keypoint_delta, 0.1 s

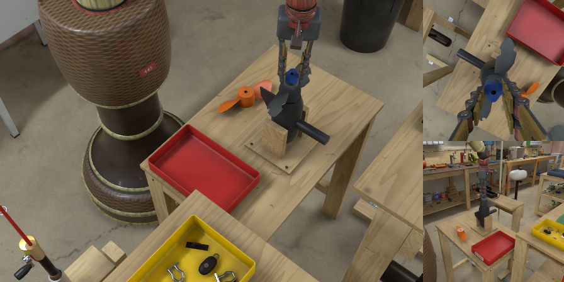R 162 864 831, 0 100 0, -99 0 14, 31. Camera 1162, -3 81 59, 100 4 0

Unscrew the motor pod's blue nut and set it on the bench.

R500498501471500513532500484
